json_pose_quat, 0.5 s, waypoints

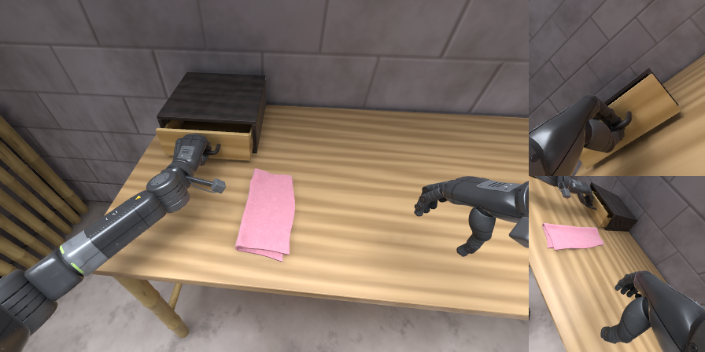R 379 -278 161, 0 0 -100, 88 47 0, 73, tips 15 3 124, 21 90 125, 4 91 125, -12 91 122, -27 91 109. L 646 232 64, 69 0 -73, -73 1 -69, 0, tips 15 -41 123, 21 -50 125, 5 -48 122, -12 -49 121, -28 -56 110. Base. Head 6 43. Camera 106 8 555, 68 7 -73, 10 -100 -1
{"right": {"position": [0.379, -0.278, 0.161], "rotation": [0.000, -0.513, -0.858, 0.003], "gripper": 0.073, "thumb": [0.015, 0.003, 0.124], "index": [0.021, 0.090, 0.125], "middle": [0.004, 0.091, 0.125], "ring": [-0.012, 0.091, 0.122], "little": [-0.027, 0.091, 0.109]}, "left": {"position": [0.646, 0.232, 0.064], "rotation": [0.261, -0.654, 0.660, -0.260], "gripper": 0.000, "thumb": [0.015, -0.041, 0.123], "index": [0.021, -0.050, 0.125], "middle": [0.005, -0.048, 0.122], "ring": [-0.012, -0.049, 0.121], "little": [-0.028, -0.056, 0.110]}, "base": [0.000, 0.000, 0.000], "head": [0.098, 0.751]}

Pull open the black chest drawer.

{"right": {"position": [0.378, -0.278, 0.162], "rotation": [-0.001, -0.513, -0.858, 0.002], "thumb": [0.015, 0.004, 0.124], "index": [0.021, 0.091, 0.125], "ring": [-0.012, 0.092, 0.122], "little": [-0.027, 0.093, 0.109]}, "left": {"position": [0.611, 0.232, 0.065], "rotation": [0.259, -0.657, 0.658, -0.261], "thumb": [0.020, -0.077, 0.102], "index": [0.019, -0.028, 0.113], "middle": [0.005, -0.044, 0.120], "ring": [-0.012, -0.044, 0.120], "little": [-0.025, -0.049, 0.108]}, "head": [0.101, 0.751]}
